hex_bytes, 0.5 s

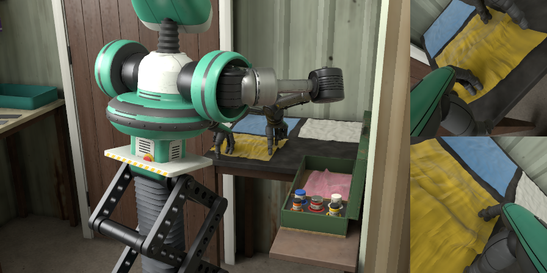R 234 690 1746, -1 100 -3, 25 4 97, 96, tips 15 -13 123, 24 106 124, 6 107 125, -10 40 66, -21 39 59. L 47 691 1700, -2 100 -4, -57 -5 -82, 52, tips 15 -13 124, 24 -81 125, 6 -80 125, -10 -40 66, -22 -39 59. Base. Camera 1487, -1 34 94, 100 3 0

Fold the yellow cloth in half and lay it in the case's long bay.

7F983C8028008008000008008008008008008007FD7FE7F28008008008008008008498798078008008007808008008008058147FF80C7FD80D800800800800800800800800800
